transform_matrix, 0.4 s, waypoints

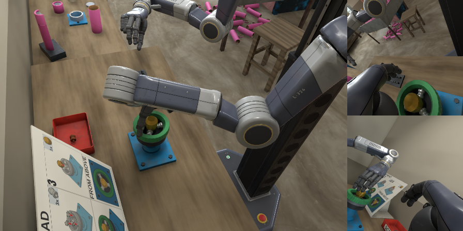R 397 -293 207, 30 69 -65, 42 52 74, 54, tips 15 12 125, 24 81 125, 6 82 125, -10 40 66, -22 39 59. L 427 -4 159, 0 0 -100, 68 73 0, 96, tips 15 25 116, 21 -119 117, 4 -119 117, -13 -119 114, -28 -115 94. Base. Camera 578 496 761, -26 -61 -75, -94 33 6
right matrix: -0.855 0.423 0.301 0.397 0.500 0.517 0.695 -0.293 0.138 0.744 -0.653 0.207; gripper: 0.054; thumb: 0.015 0.012 0.125; index: 0.024 0.081 0.125; middle: 0.006 0.082 0.125; ring: -0.010 0.040 0.066; little: -0.022 0.039 0.059
left matrix: -0.730 0.684 0.004 0.427 0.684 0.730 -0.004 -0.004 -0.005 0.000 -1.000 0.159; gripper: 0.096; thumb: 0.015 0.025 0.116; index: 0.021 -0.119 0.117; middle: 0.004 -0.119 0.117; ring: -0.013 -0.119 0.114; little: -0.028 -0.115 0.094
base: 0.000 0.000 0.000

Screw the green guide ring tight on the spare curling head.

right gripper: 0.055; thumb: 0.014 0.011 0.125
left matrix: -0.986 0.166 0.008 0.420 0.164 0.980 -0.111 0.030 -0.026 -0.108 -0.994 0.188; little: -0.028 -0.116 0.094
